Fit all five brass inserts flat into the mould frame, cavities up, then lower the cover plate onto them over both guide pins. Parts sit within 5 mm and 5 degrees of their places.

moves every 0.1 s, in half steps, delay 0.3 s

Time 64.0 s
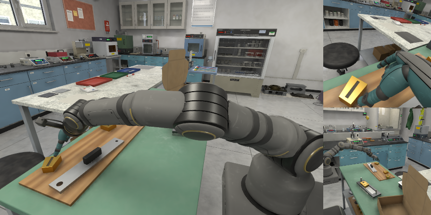C523 R414586363450586488476500597050t513496605i512582606m505536562e518530315

hold
hold
hold
hold
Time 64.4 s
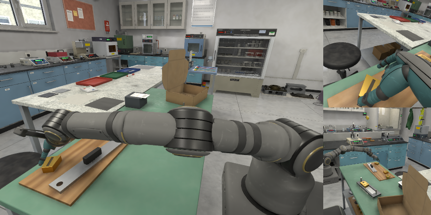C523 R408590358450586490479500598050t513496605i512582606m505536562e514541317

hold
R503500503
R504500504
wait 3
R501520501t500501500
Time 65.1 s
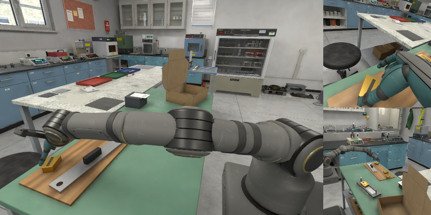C523 R408590359450586489479500598050t513496605i512582606m505536562e514541317

R501540501t500502500i501499500
R501552501t500509501i501492501m500500499
R501548501t500501500i500498500m500500501
R501530501t500507501i500494501m500500499
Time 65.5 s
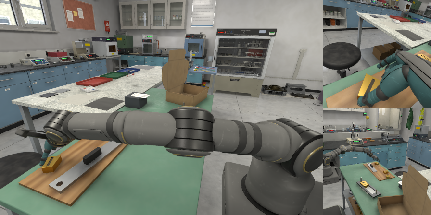C523 R408591359450586489479500598049t513497605i512582606m505536562e515541317

R501516501t500498499i500502499m500500501
Rt500504500i500496500m500500499
Rt500512500i500489500m500500498
Rt500497500i500503500m500500501
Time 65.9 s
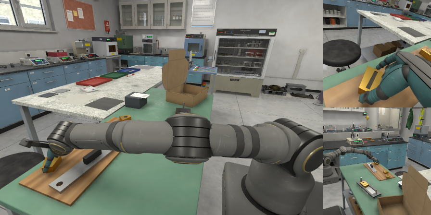C523 R408598359450586490479499598041t513503605i513576606m505536562e514545316

Ri500506499m500500501
Rt500497499i500503499
Rt500510500i500491500m500500499
Rt500499500i500500499m500501500
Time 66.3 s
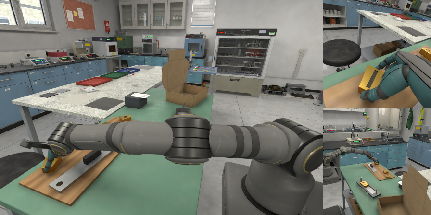C523 R408599359450586489479500598038t513505605i513575606m505536562e514545316

Rt500501500i500497500
Rt500502500i500497500
Rt500512499i500488500m500500498
Rt500519498i501481498m500500497
Rt501519498i502481498
